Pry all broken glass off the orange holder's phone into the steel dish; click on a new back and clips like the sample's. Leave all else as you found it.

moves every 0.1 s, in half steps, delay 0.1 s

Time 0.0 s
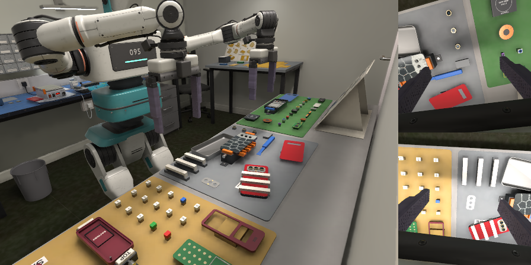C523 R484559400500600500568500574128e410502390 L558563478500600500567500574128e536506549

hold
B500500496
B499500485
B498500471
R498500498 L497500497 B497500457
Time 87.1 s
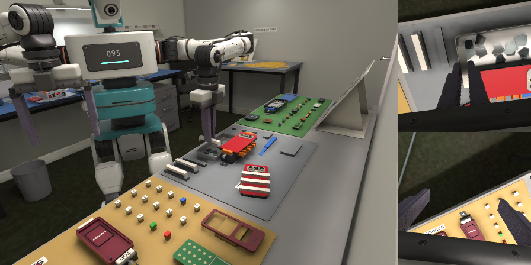C523 R415559382500600500595500530128e346503411 L510585430500600500560500580012e542515499

L593502541
L589506540
L580510535
L557514524
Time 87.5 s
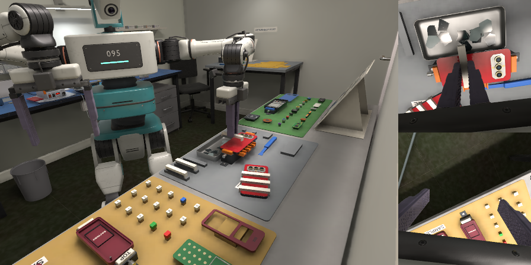C523 R415559382500600500595500530128e346502411 L527586438500600500560500580012e545517510

L532514513
L513508505
hold
hold
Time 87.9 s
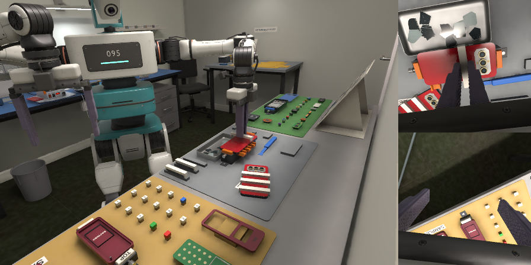C523 R415559382500600500595500530128e346502411 L533588441500600500560500580012e545518515

L500510502
L502522502
L502528502
L500528500
L500530500
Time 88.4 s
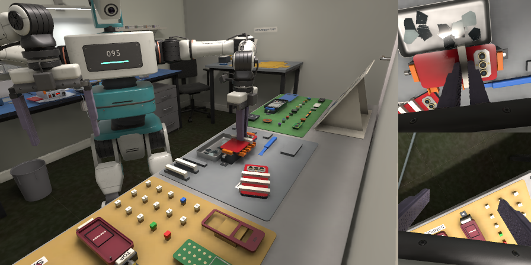C523 R415559382500600500595500530128e346502411 L534592441500600500560500580012e545519515

L500538500
L500540500
hold
hold
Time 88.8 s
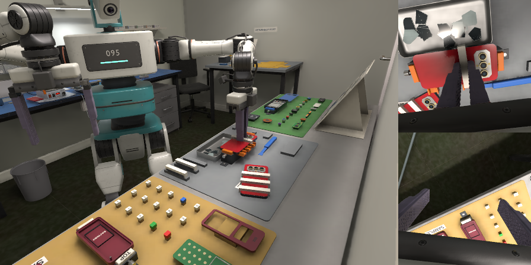C523 R414559382500600500595500530128e346502411 L534592441501600499560500580013e545519515

hold
L500518500
L500502500500500502510
L500500500500500502508
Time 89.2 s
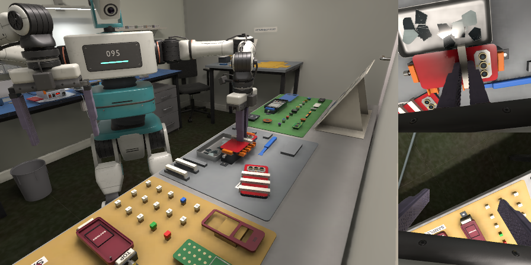C523 R415559382500600500595500530128e346503411 L534592441501600500560500580012e545519515

L500498500
hold
hold
L500492500
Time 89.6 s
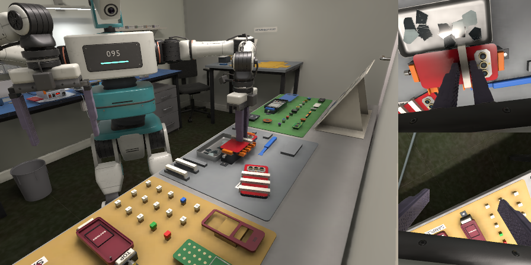C523 R415559382500600500595500530128e346502411 L534592441500600500560500580020e545519515

L498484498500500500507
L486484491e498488490
L470490484
L448494471
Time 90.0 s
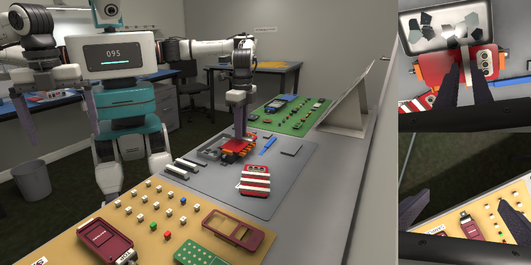C523 R415559382500600500595500530128e346503411 L530589439500600500560500580027e545518513

L430496460
L420498454
L418500453
L416500453e478494431
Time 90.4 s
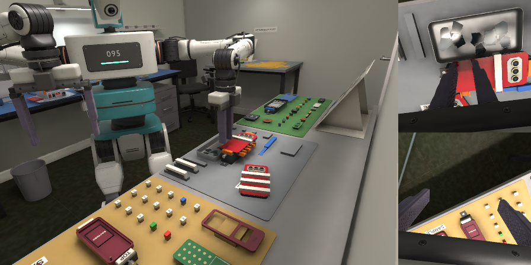C523 R415559382500600500595500530128e346502411 L516589431500600500560500580027e543517503

L416502453e471488427
L416502453
L418502453
L425510457
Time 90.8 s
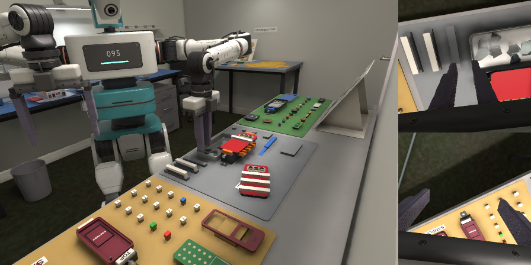C523 R415559382500600500595500530128e346502411 L495589419500600500560500580027e535516483

L434518462
L453518472
L472514484
L488508494
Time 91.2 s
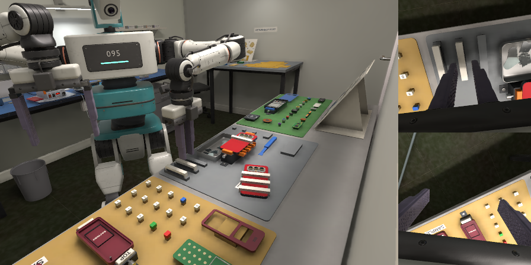C523 R415559382500600500595500530128e346502411 L485592414500600500560500580027e529517474

hold
hold
hold
hold
L502512500
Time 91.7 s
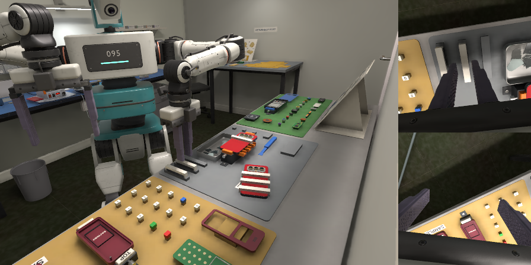C523 R415559382500600500595500530128e346502411 L484593413500600500560500580027e528518473

L502524502
L502528502
L500524500
L500514500
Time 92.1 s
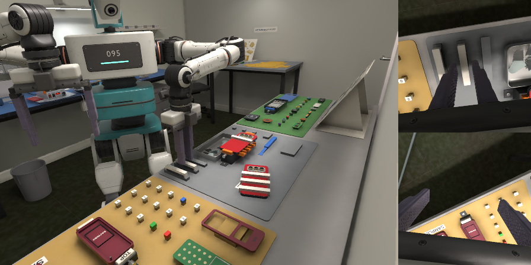C523 R415559382500600500595500530128e346502411 L485598413500600500560500580027e529520473

hold
hold
L500500500502500500473
hold
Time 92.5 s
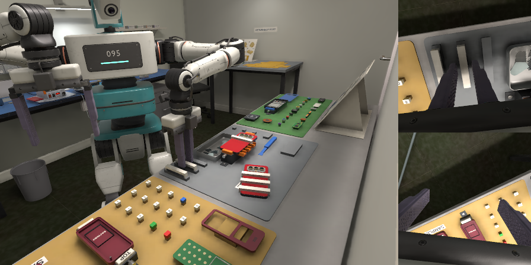C523 R415559382500600500595500530128e346502411 L485599413500600500560500580027e529521473

hold
hold
hold
hold
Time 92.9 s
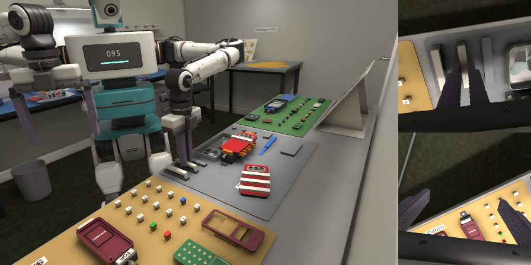C523 R415559382500600500595500530128e346502411 L485599413500600501560499580012e528521473

L500498500
L500486500
L500472500e503480505
L507454503
L518444508
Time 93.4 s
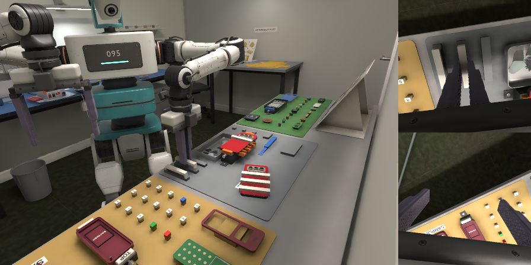C523 R415559382500600500595500530128e346503411 L485596413500600500560500580012e528519473

L543454519
L567470532
L585486540
L592496543500500500500e539496571
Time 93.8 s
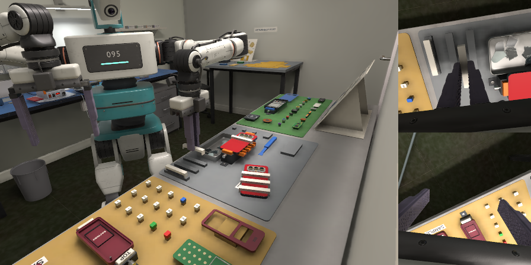C523 R415559382500600500595500530128e346503411 L494586417500600500560500580012e534515481

L596500544
L594502545
L589506541
L582510537
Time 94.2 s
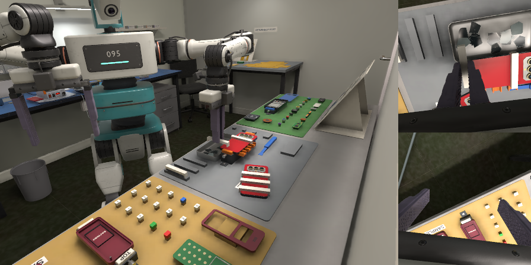C523 R415559382500600500595500530128e346503411 L514586427500600500560500580012e541515497

L559514528
L535514517
L516508507
hold
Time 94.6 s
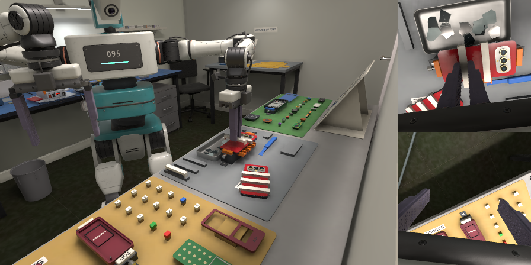C523 R415559382500600500595500530128e346503411 L528588434500600500560500580012e544518507

hold
hold
L498510500
L500522500
L500528500
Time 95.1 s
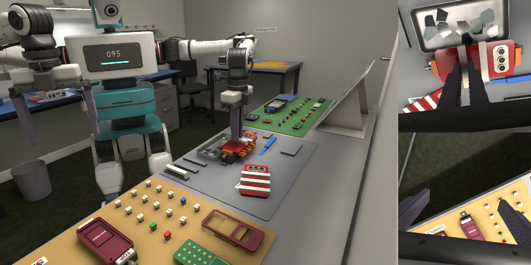C523 R415559382500600500595500530128e346503411 L528589434500600500560500580012e544518507

L500528500
L498528500
L498536500e500504500
L498538500
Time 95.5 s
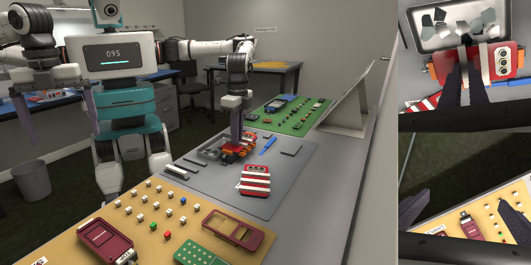C523 R415558382500600500595500530128e346503411 L528592434501600500560500580012e544519506

L498538500500500502500
hold
hold
L498518500
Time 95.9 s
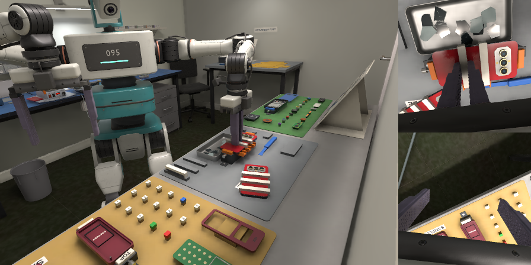C523 R414559382500600500595500530128e346502411 L528592434501600499560500580012e544518506

L498502500500500502510
L498500500500500502508
hold
hold
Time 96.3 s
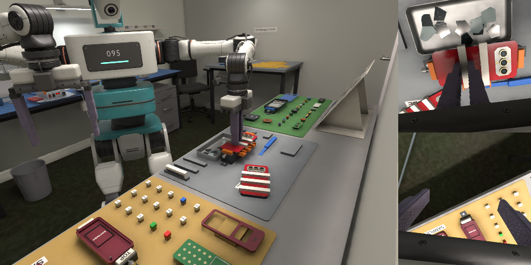C523 R415559382500600500595500530128e346502411 L528592434501600500560500580012e544518507

hold
hold
L500496500
L500490500
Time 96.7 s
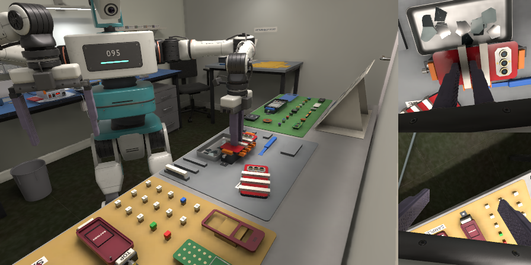C523 R415559382500600500595500530128e346502411 L528592434500600500560500580020e544518507

L498484498500500500506
L486484491
L469490480
L446494469
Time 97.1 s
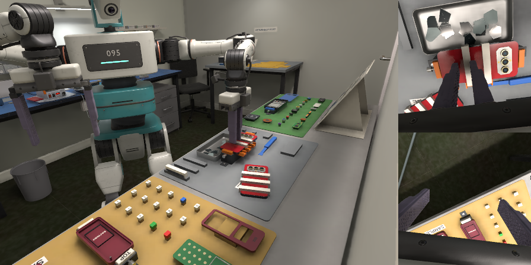C523 R415559382500600500595500530128e346502411 L526589432500600500560500580020e544518506

L427498459e483492442
L420498452e477490433
L417500449e472496430
L415500449e465496426
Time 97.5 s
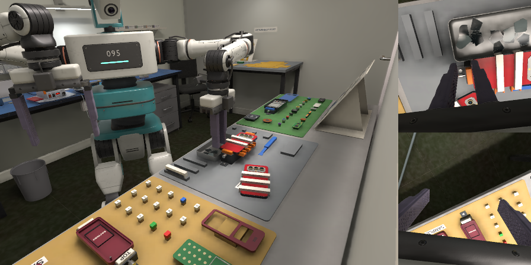C523 R415559382500600500595500530128e346502411 L508589422500600500560500580026e539516490

L415500451e461498429
L415500451e455500428
L415504451e452498433
L422512454
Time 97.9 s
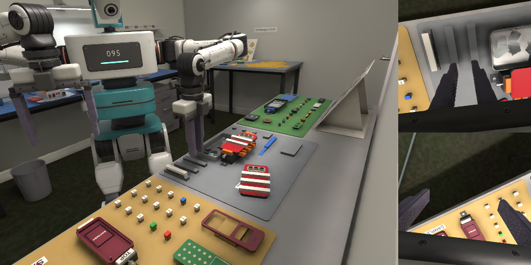C523 R415559382500600500595500530128e346502411 L491589412500600500560499580026e532516478

L432516460
L450518470
L471516482
L488510492
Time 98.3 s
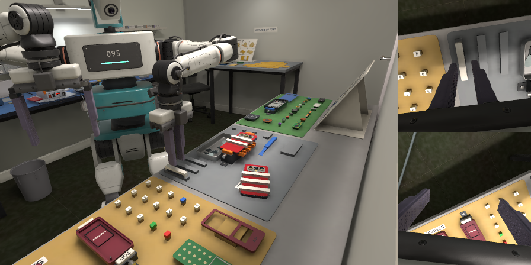C523 R415559382500600500595500530128e346502411 L478592405500600500560499580026e521517466

hold
hold
hold
hold
L502512502
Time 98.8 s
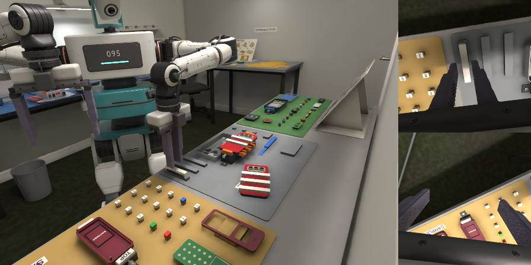C523 R415559382500600500595500530128e346502411 L477593404500600500560500580026e520518465

L502524502
L502528502
L500524500
L500514498
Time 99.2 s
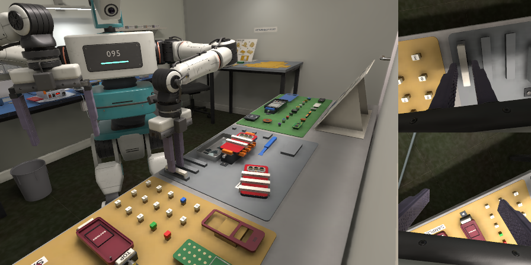C523 R415559382500600500595500530128e346503411 L478598404500600500560500580026e521520465

hold
hold
L500500502500502502474
hold
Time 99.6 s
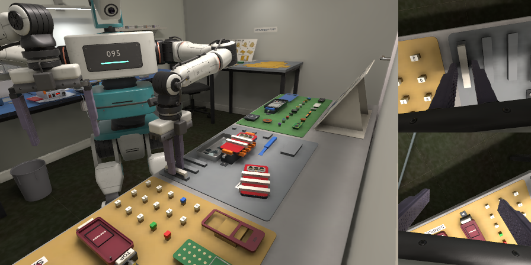C523 R415559382500600500595500530128e346502411 L478599404500600500560500580026e521521465

L500500500500500500500
hold
hold
hold
L500498500
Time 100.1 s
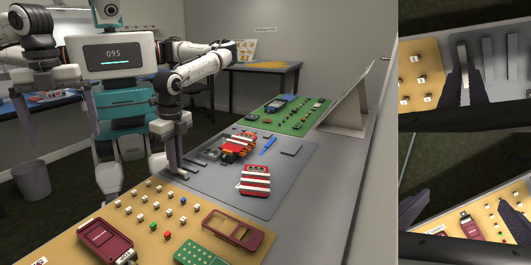C523 R415559382500600500595500530128e346502411 L478599404500600500560500580012e521521465

L500484500
L500468500
L507452505e505474505
L521446510e513470513
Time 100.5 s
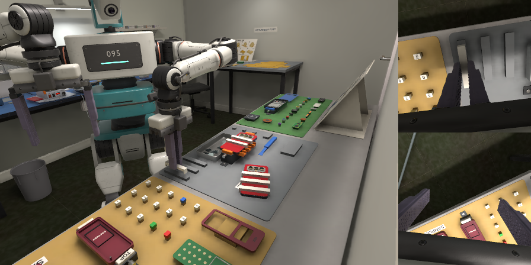C523 R415559382500600500595500530128e346502411 L478592404500600500560500580012e521518466

L546456522e533476536
L571472535e547488553
L590486543e551496562
L594496546e551500571
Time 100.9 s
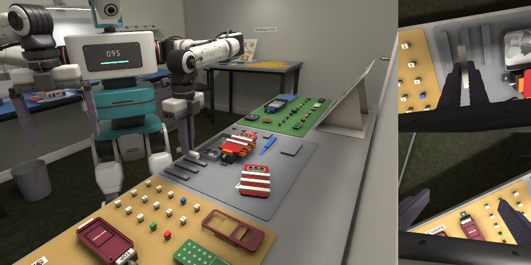C523 R415559382500600500595500530128e346503411 L490585410500600499560501580012e528515473

L595502548502498500500e544500570
L597502548
L592504545
L583510541
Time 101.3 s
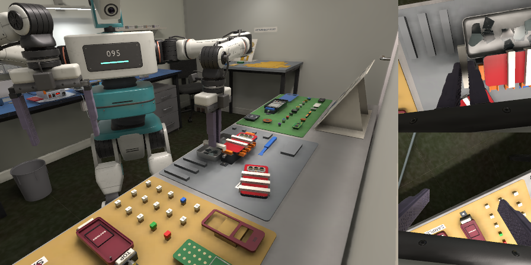C523 R415559382500600500595500530128e346502411 L511586420499600500560501580012e538515488

L560514530
L537514518
L518510508
L505504503500500498500
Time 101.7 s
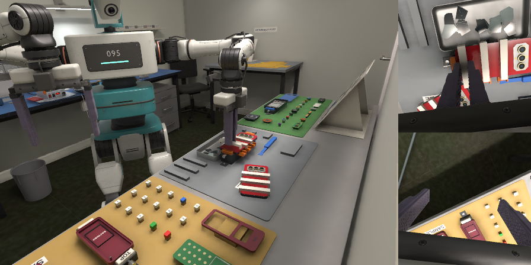C523 R415559382500600500595500530128e346502411 L522589426499600500560500580012e542517499

L500500500
hold
L500502498
L500510500
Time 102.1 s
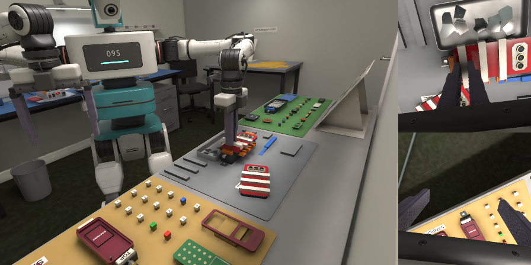C523 R415559382500600500595500530128e346502411 L523589426500600500560500580012e542517499

L500518500
L500524500
L500528500
L500528500
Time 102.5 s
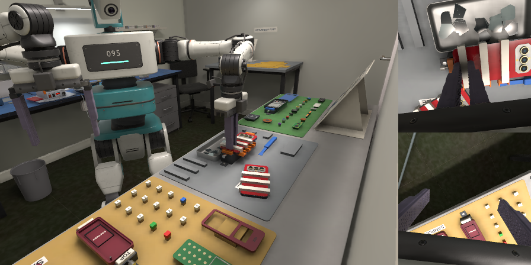C523 R415559382500600500595500530128e346502411 L523592426500600500560500580012e542519499

L500532500
L500534500
hold
hold
L500518500
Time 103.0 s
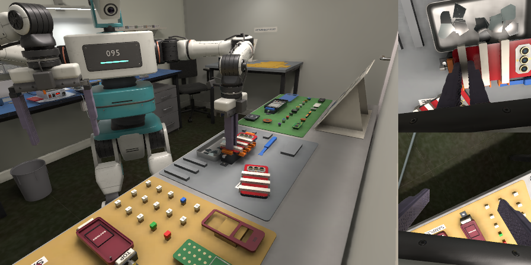C523 R415559382500600500595500530128e346502411 L523592426501600500560500580012e542519498

L500504500500500502510
L500500500500500502508
hold
hold
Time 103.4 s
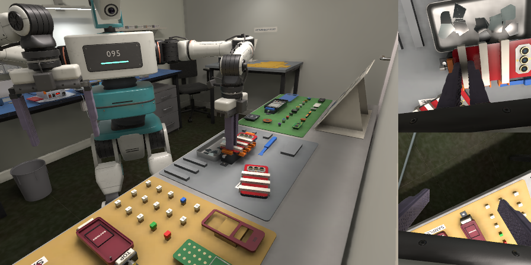C523 R415559382500600500595500530128e346503411 L523592426500600500560500580013e542519499

L500500498
L500490500e500490500
L500478500500500500540e500486502
L500460500e498482500
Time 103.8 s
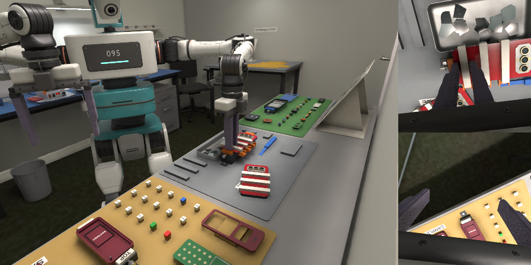C523 R415559382500600500595500530128e346502410 L523591426500600500560500580020e542517499

Re500504502 L500446500
L500436500
L500436500
L500456502
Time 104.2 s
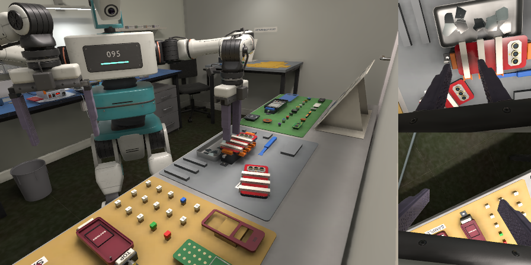C523 R415559382500600500595500530128e346502411 L523579426500600500560500580060e542512499

L500474500
L500488500
hold
hold
